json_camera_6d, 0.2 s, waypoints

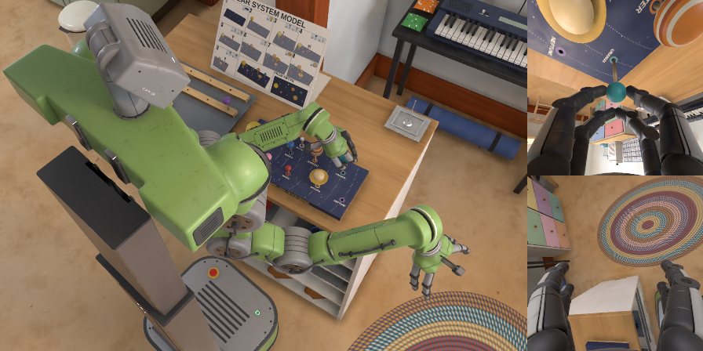R 436 230 1229, 45 49 75, -67 74 -8, 126, tips 18 -74 147, 18 74 147, -18 74 147, -18 -74 147. L 262 -59 1528, 52 37 77, -8 -88 47, 23, tips 19 21 146, 18 -19 146, -18 -4 145, -18 6 145. Base. Camera 2260, -3 -52 -85
{"right": {"position": [0.436, 0.230, 1.229], "rotation": [0.589, 0.469, -0.658, -0.673, 0.735, -0.079], "gripper": 0.126, "thumb": [0.018, -0.074, 0.147], "index": [0.018, 0.074, 0.147], "middle": [-0.018, 0.074, 0.147], "ring": [-0.018, -0.074, 0.147]}, "left": {"position": [0.262, -0.059, 1.528], "rotation": [-0.852, 0.302, 0.428, -0.076, -0.879, 0.470], "gripper": 0.023, "thumb": [0.019, 0.021, 0.146], "index": [0.018, -0.019, 0.146], "middle": [-0.018, -0.004, 0.145], "ring": [-0.018, 0.006, 0.145]}, "base": [0.000, 0.000, 0.000]}

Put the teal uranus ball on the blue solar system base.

{"right": {"position": [0.437, 0.230, 1.229], "rotation": [0.589, 0.468, -0.659, -0.673, 0.735, -0.080], "gripper": 0.126, "thumb": [0.018, -0.074, 0.147], "index": [0.018, 0.074, 0.147], "middle": [-0.018, 0.074, 0.147], "ring": [-0.018, -0.074, 0.147]}, "left": {"position": [0.263, -0.058, 1.529], "rotation": [-0.852, 0.302, 0.428, -0.076, -0.880, 0.470], "gripper": 0.008, "thumb": [0.019, -0.001, 0.136], "index": [0.018, 0.012, 0.131], "middle": [-0.018, 0.023, 0.127], "ring": [-0.018, -0.022, 0.127]}, "base": [0.000, 0.000, 0.000]}
